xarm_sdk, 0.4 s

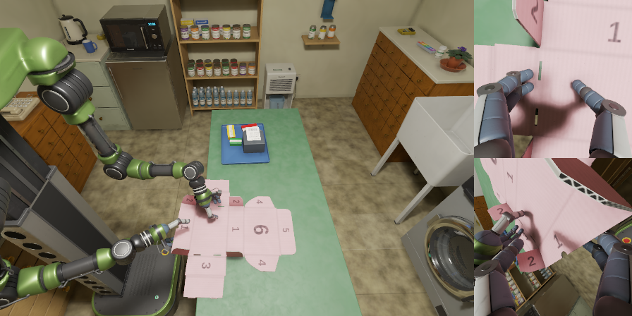R 392 -25 894, 54 44 -72, -56 -44 -70, 96, tips 0 -56 146, 12 60 146, -12 55 147. L 537 101 862, 38 4 -92, -2 -100 -5, 60, tips 0 39 146, 12 -38 146, -12 -38 147. Base. Camera 643 -489 1870, 0 67 -74, 100 -1 -1
right.set_servo_cartesian([391.6, -25.1, 893.6, -135.7, 0.3, -51.5])
right.set_gripper_position(647)
right.move_thumb(0.0, -55.9, 145.6)
right.move_index(11.5, 59.8, 145.9)
right.move_middle(-11.5, 54.7, 146.6)
left.set_servo_cartesian([537.5, 100.8, 862.3, -176.7, -22.4, -2.7])
left.set_gripper_position(403)
left.move_thumb(0.0, 39.0, 145.5)
left.move_index(11.5, -37.9, 146.4)
left.move_middle(-11.5, -38.0, 146.5)
base.move(0.0, 0.0, 0.0)

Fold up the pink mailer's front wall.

right.set_servo_cartesian([403.9, -21.5, 902.8, -145.1, 0.3, -51.4])
right.set_gripper_position(623)
right.move_thumb(0.0, -56.1, 145.6)
right.move_index(11.5, 50.5, 146.5)
right.move_middle(-11.5, 54.7, 147.1)
left.set_servo_cartesian([536.1, 101.2, 851.1, -176.4, -22.0, -2.9])
left.set_gripper_position(443)
left.move_thumb(0.0, 43.0, 145.6)
left.move_index(11.5, -38.3, 146.5)
left.move_middle(-11.5, -39.3, 147.3)
base.move(0.1, 0.0, 0.0)
